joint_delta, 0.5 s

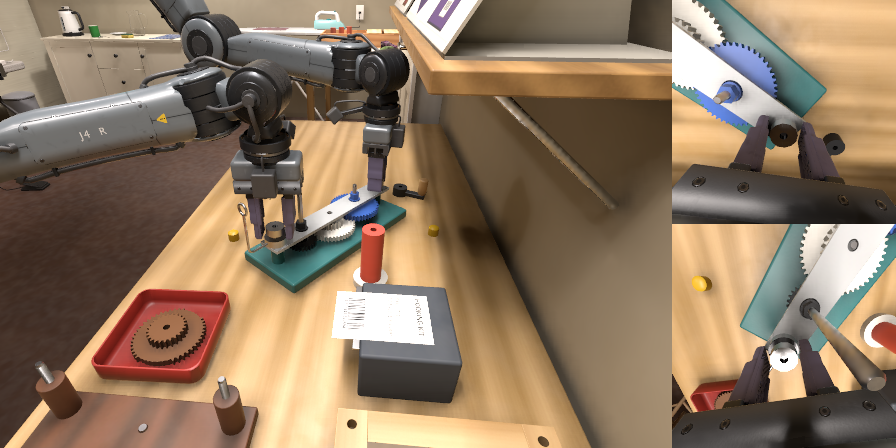R joints 7 5 -34 98 37 -104 83, 417 -104 87, 0 0 -100, 100 8 0, 37. L joints 31 -5 -8 59 -29 -90 30, 578 109 75, 0 -1 -100, 16 99 -1, 37. Torso joints 786. Base. Camera 559 -579 409, -8 84 -54, 100 9 0

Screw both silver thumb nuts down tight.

R494496510503472502443483 L495497492507551495554483 B500500500
